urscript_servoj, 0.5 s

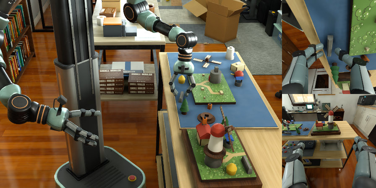R joints -17 40 82 129 -50 -18, 461 -328 190, 65 70 -29, 74 -67 3, 126, tips 0 -75 146, 12 74 147, -12 74 147. L joints -12 5 98 18 -77 -149, 377 211 44, 14 -22 -97, 85 53 0, 29, tips 0 24 146, 12 -22 147, -12 -22 147. Torso joints 945. Base. Camera 1186 -832 862, -60 59 -53, 70 72 0
servoj([-0.2908, 0.7006, 1.4324, 2.2433, -0.8667, -0.3068]) # right
rq_move(0) # right
set_thumb([0.000, -0.075, 0.146]) # right
set_index([0.012, 0.074, 0.147]) # right
set_middle([-0.012, 0.074, 0.147]) # right
servoj([-0.2130, 0.0822, 1.7029, 0.3080, -1.3492, -2.6036]) # left
rq_move(197) # left
set_thumb([0.000, 0.024, 0.146]) # left
set_index([0.012, -0.022, 0.147]) # left
set_middle([-0.012, -0.022, 0.147]) # left
set_torso([0.945])
set_base([0.000, 0.000, 0.0000])

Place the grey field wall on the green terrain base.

servoj([-0.2900, 0.7002, 1.4320, 2.2424, -0.8670, -0.3063]) # right
servoj([-0.2017, 0.0776, 1.6513, 0.3051, -1.3091, -2.6177]) # left
rq_move(209) # left
set_thumb([0.000, 0.020, 0.146]) # left
set_index([0.012, -0.018, 0.147]) # left
set_middle([-0.012, -0.017, 0.147]) # left
set_base([0.000, 0.000, -0.0005])
